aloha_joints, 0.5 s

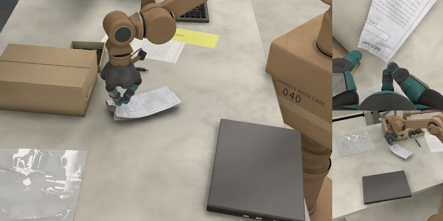R joints 24 65 115 2 90 -96, 705 -290 90, 1 3 -100, 30 95 3, 38, tips 0 -66 119, 9 5 120, -9 5 120. Torso joints 224. Camera 1387 549 910, -56 -54 -62, -72 69 4
[0.415, 1.142, 2.011, 0.028, 1.572, -1.675, 0.28, 0.000, -0.066, 0.119, 0.009, 0.005, 0.120, -0.009, 0.005, 0.120, 0.224]

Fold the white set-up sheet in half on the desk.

[0.434, 0.971, 2.095, 0.029, 1.574, -1.695, 0.28, 0.000, -0.067, 0.119, 0.011, 0.006, 0.120, -0.010, 0.005, 0.121, 0.224]
